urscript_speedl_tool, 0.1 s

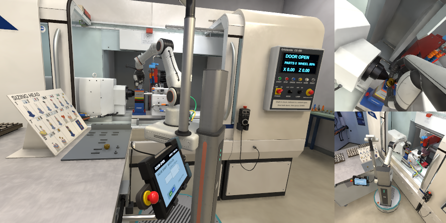R -307 108 1630, -5 100 2, -17 -3 98, 16, tips 19 39 155, 30 90 157, 9 63 99, -14 59 88, -30 58 79. Base. Camera 1273, 1 20 98, 100 -4 0

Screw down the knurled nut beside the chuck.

speedl(in_tool([0.000, 0.000, 0.000, 0.00, 0.00, 0.00]), a=5)
rq_move(241)
set_thumb([-0.022, 0.021, -0.005])
set_index([0.022, -0.024, -0.004])
set_middle([0.000, 0.000, 0.000])
set_ring([0.000, 0.000, 0.000])
set_little([0.000, 0.000, 0.000])
set_base([0.000, 0.000, 0.00])
